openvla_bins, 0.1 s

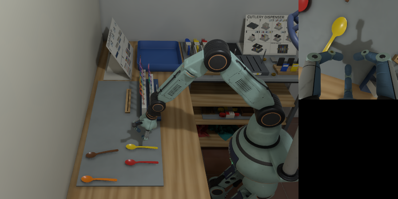R -36 180 1441, -30 67 68, -6 -72 69, 28, tips 0 -22 133, 19 11 133, -19 11 132. Base. Camera 1973, 2 -76 -65

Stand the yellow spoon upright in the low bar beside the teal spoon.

127 133 120 122 139 122 50 128 128 128 128 128 128 128 128 128 128 128 128
